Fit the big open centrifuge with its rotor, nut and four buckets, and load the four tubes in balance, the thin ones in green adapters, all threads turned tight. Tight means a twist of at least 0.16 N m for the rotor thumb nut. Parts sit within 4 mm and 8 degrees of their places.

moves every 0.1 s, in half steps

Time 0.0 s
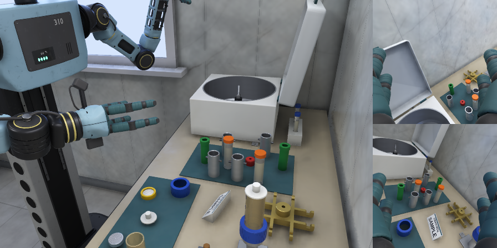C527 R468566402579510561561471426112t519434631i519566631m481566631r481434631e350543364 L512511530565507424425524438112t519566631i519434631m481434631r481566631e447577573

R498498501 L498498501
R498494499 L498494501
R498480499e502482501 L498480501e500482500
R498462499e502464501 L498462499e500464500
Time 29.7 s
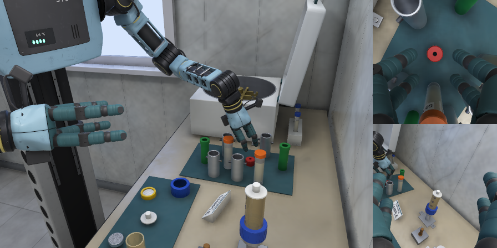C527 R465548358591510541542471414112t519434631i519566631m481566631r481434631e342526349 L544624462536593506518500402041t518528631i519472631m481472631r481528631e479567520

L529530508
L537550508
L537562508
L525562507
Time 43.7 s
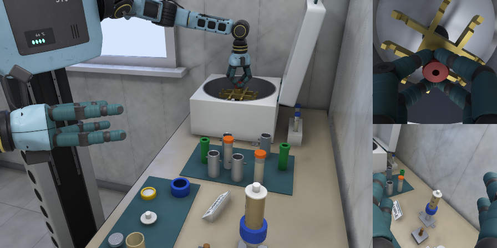C527 R465548358591510541542471414112t519434631i519566631m481566631r481434631e342526349 L550603545500600500600500508000t521507628i519490629m481495628r481506628e477532558

hold
hold
L501500502499502498500
hold
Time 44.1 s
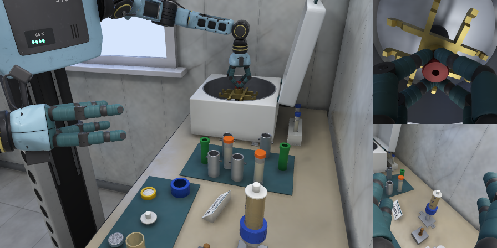C527 R465548358591510541542471414112t519434631i519566631m481566631r481434631e342526349 L550603545500600501600500498000t521507628i519490629m481495628r481506628e477532558

hold
Li500519490r500485492
Lt498497498i500513493m500508495r500491495
Lt498506502i500500499m500495501r500504501
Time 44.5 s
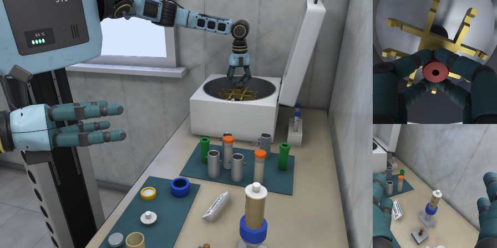C527 R465548358591510541542471414112t519434631i519566631m481566631r481434631e342526349 L550603545500600500600500497001t520507628i519490629m481494628r481507628e476532558

Lt498512503i500491502m500486503r500513503
Lt499513503i500490502m500485503r500514503
Lt499514503i500489502m500485503r500516503
Lt499508501i500493501r500514502
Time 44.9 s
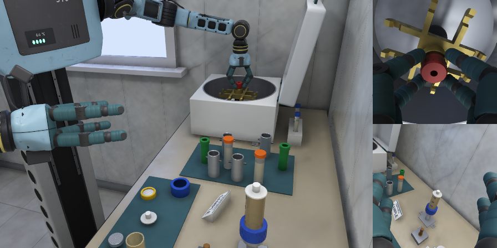C527 R465548358591510541542471414112t519434631i519566631m481566631r481434631e342526349 L551604545500600500600500497025t519521631i519480631m481480631r481520631e477532558

Lt499502501i500498501m500498501r500504501
L496498499500496500500t499498500i500501500m500501500r500499500
L494500498500484500500
L496500499500466500500t500498500
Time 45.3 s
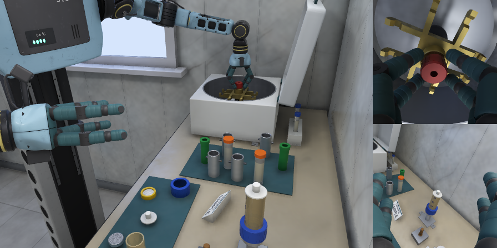C527 R465548358591510541542471414112t519434631i519566631m481566631r481434631e342526349 L550604545500600500600500502025t518520631i519479631m481479631r481521631e477532558

L498502501500442500500
L498500501500420500500r500499500
L498498499500398500500e501504498
L498498499500380500500
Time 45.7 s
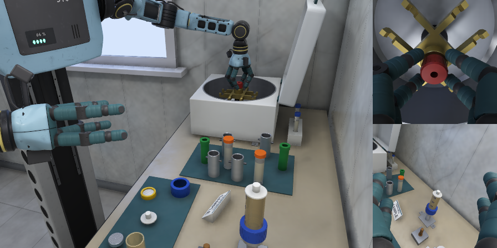C527 R465548358591510541542471414112t519434631i519566631m481566631r481434631e342526349 L551604545500600500587500549024t518520631i519480631m481479631r481520631e476533557

L498498499500368500500
L498498501500364500500
L496498499500362500500e499510498
L496500501500362500500
